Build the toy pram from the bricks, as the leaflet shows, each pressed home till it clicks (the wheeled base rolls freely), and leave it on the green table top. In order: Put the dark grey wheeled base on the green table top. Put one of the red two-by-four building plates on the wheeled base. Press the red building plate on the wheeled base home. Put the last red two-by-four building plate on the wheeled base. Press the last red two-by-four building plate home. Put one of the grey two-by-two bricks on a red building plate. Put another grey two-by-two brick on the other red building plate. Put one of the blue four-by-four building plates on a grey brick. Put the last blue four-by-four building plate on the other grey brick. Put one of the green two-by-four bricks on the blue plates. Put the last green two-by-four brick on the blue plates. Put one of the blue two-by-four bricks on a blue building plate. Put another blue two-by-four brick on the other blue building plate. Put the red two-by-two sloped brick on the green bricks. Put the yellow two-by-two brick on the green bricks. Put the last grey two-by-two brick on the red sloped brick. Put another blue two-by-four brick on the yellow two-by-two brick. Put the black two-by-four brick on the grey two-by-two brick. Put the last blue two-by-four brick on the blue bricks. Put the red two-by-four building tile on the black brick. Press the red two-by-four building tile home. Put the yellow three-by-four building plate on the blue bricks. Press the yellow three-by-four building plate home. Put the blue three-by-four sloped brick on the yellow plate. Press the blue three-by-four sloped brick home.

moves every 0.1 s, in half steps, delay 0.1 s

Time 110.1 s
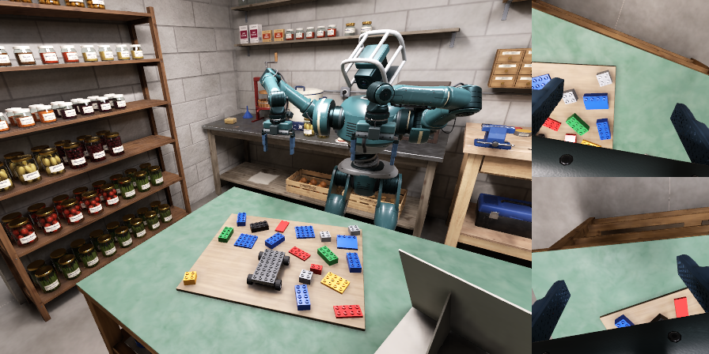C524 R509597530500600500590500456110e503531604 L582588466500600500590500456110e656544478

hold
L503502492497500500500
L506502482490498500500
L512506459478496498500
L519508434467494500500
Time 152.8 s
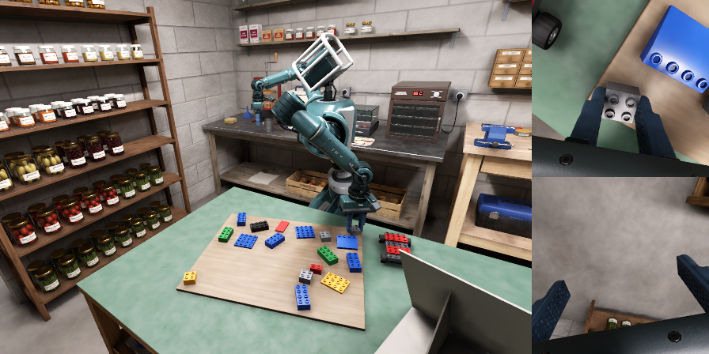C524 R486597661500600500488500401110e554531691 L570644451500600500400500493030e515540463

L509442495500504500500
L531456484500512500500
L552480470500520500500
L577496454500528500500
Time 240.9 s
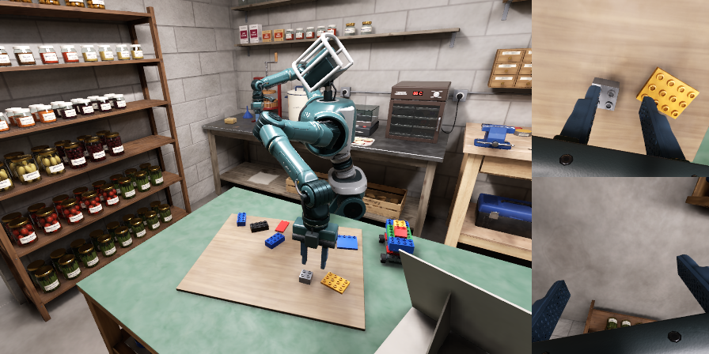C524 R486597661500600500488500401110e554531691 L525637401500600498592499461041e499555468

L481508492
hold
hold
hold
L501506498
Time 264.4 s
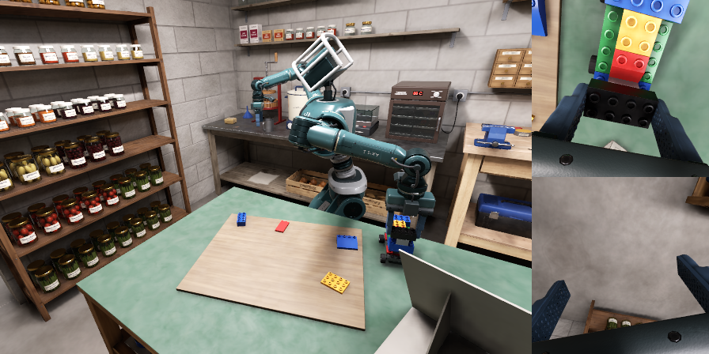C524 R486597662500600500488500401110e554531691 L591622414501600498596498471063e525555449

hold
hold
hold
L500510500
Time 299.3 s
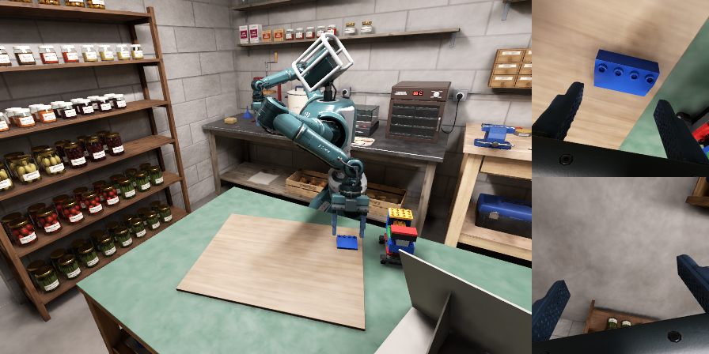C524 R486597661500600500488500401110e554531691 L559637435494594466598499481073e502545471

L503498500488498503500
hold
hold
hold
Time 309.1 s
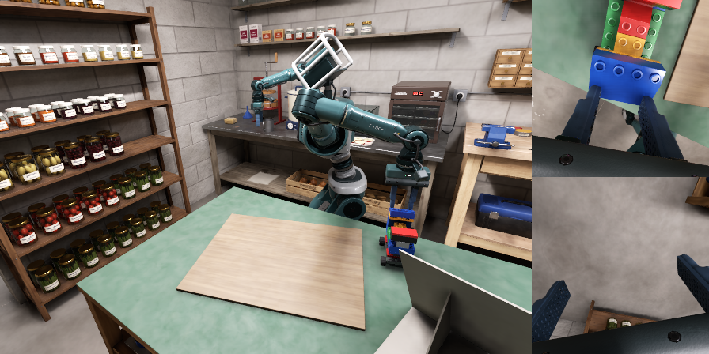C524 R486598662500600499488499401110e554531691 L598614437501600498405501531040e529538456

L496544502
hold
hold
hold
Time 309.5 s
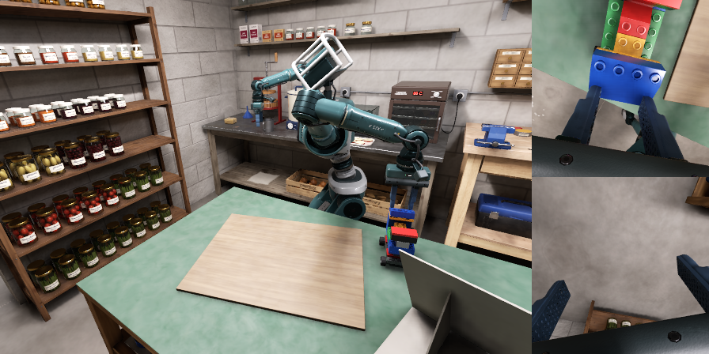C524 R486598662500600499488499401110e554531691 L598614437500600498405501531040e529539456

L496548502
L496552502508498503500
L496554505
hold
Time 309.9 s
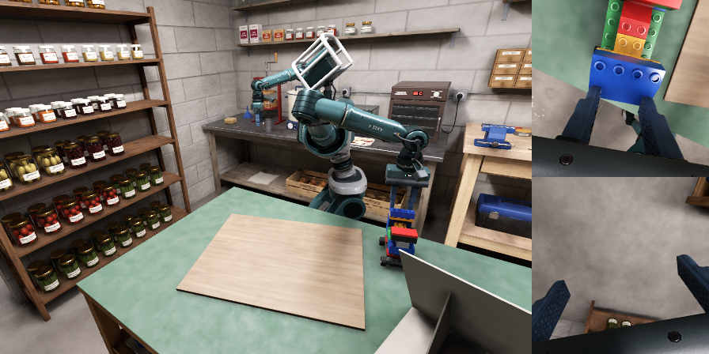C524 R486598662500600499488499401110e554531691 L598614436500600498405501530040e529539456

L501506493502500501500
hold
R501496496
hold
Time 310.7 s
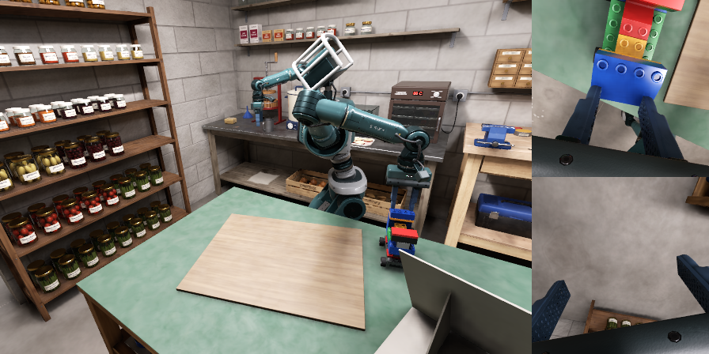C524 R486597661500600500488500401110e554531691 L599614435500600498405501530039e529539456

L496494492504500498500
L491494485506500499500
L493498489
L498504496
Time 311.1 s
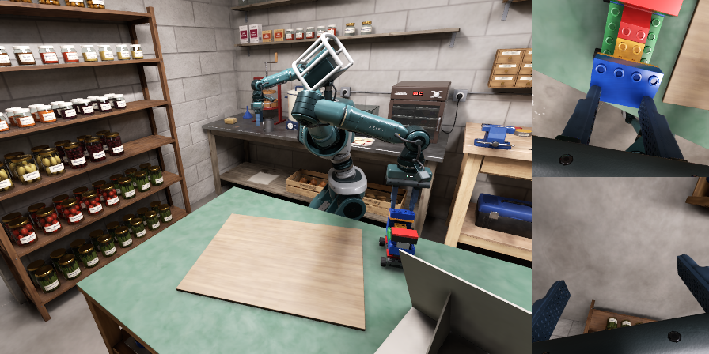C524 R486597661500600500488500401110e554531691 L598613434501600500405501530040e528539456

L500514500502500501500
L499522502
L499530502
L498540503504500501500
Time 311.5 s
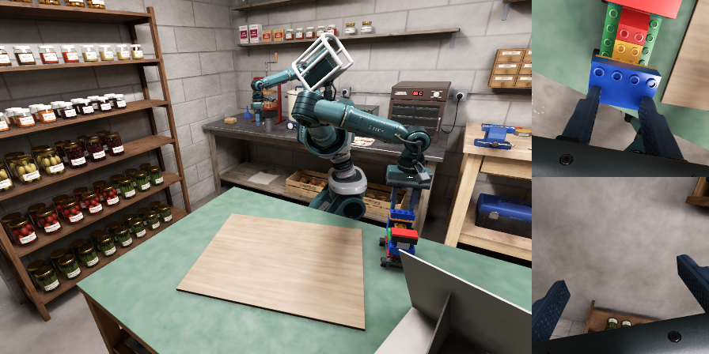C524 R486597662500600500488500401110e554531691 L597613433500600500405500530039e529539456

L498546503506500502500
L498550503
L496552502
L496552502508500503500
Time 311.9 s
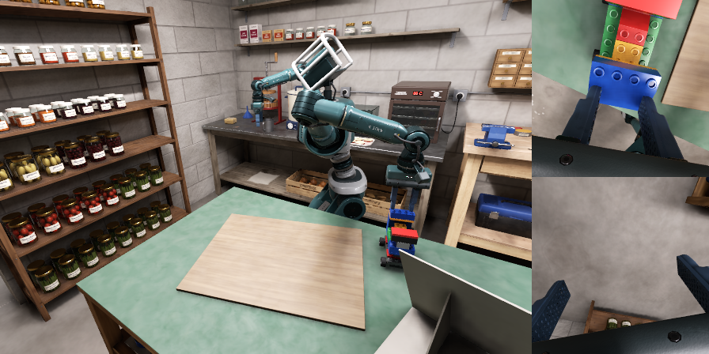C524 R486598662500600499488499401110e554531691 L597613434501600500405501530039e529539456

hold
L501506493500500500500
hold
R501496496
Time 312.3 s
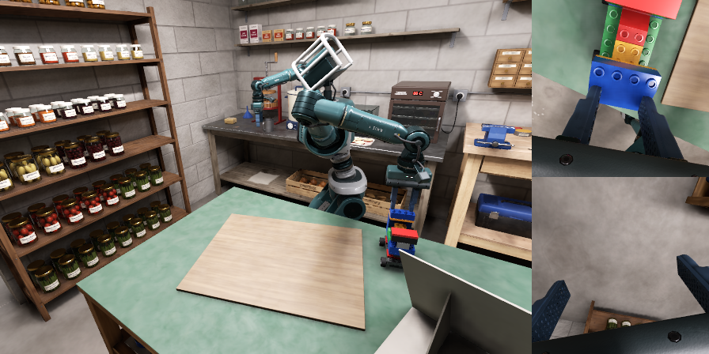C524 R486598662500600500488499401110e554531691 L597613433500600499405500530039e529539456

hold
L500506503503500500500
L500506500
L500504500
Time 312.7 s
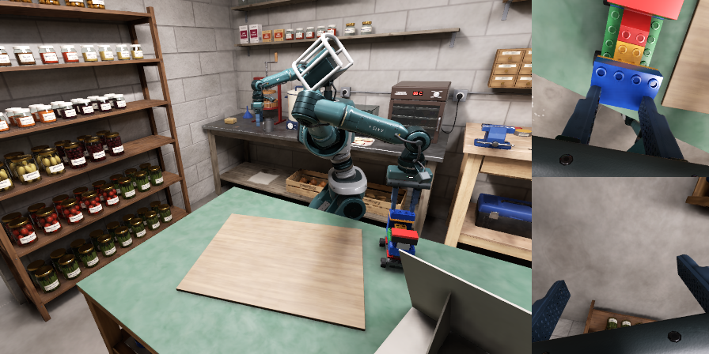C524 R486597661500600500488500401110e554531691 L598613433501600499405501530040e528539456

L500496500
L500486500
L500472500
L502460501500500500540
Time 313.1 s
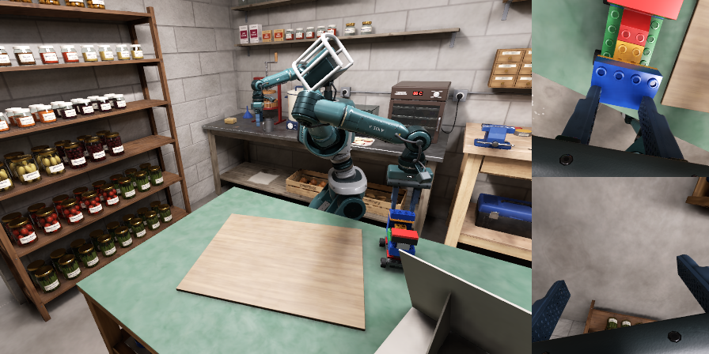C524 R486597661500600500488500401110e554531691 L598612433500600500405501530040e528539456

L500452500500500500540
L500446500502500501540
L501442498503500500540
L501446498503500500500
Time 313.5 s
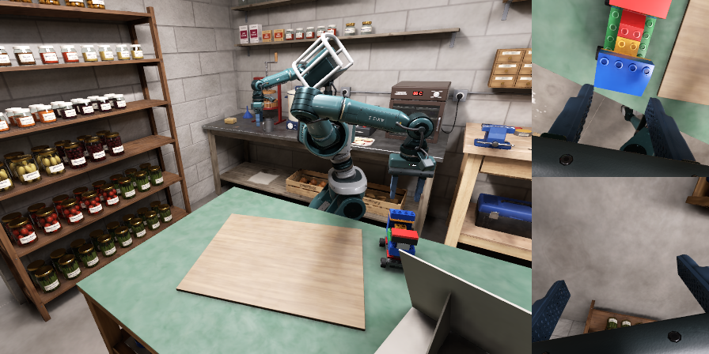C524 R486597661500600500488500401110e554531691 L597602433500600500405500530058e528536458

L500460500
L500476500
hold
hold
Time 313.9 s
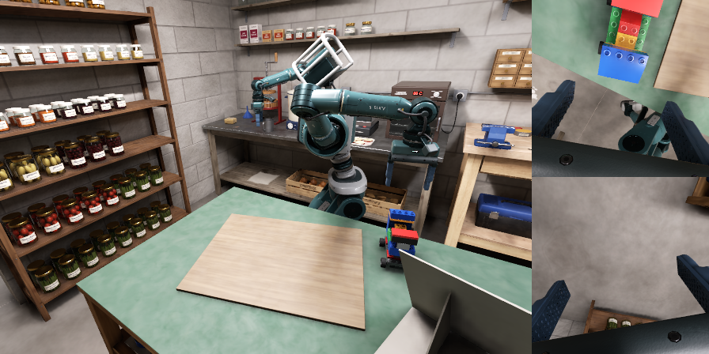C524 R486597661500600500488500401110e554531691 L597594433500600501405500530089e528535459

hold
hold
hold
hold
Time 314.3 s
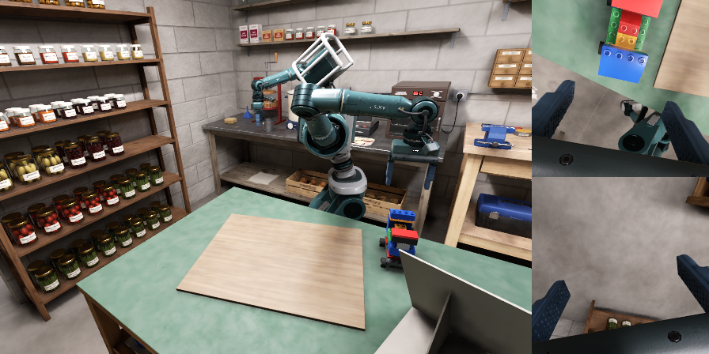C524 R486597661500600500488500401110e554531691 L598593433500600501405500530089e528534459

L500500500
hold
hold
hold
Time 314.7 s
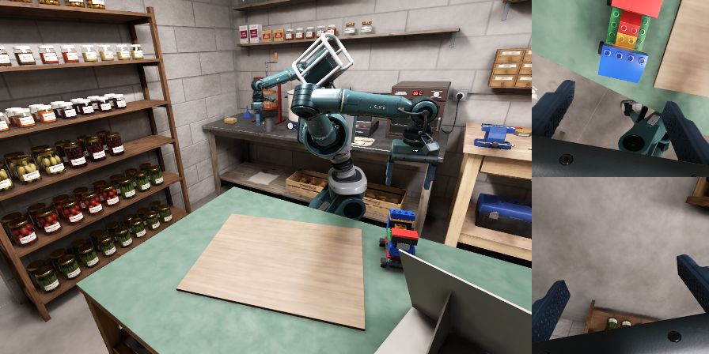C524 R486597661500600500488500401110e554531691 L598593433500600501405500530089e528534459

done
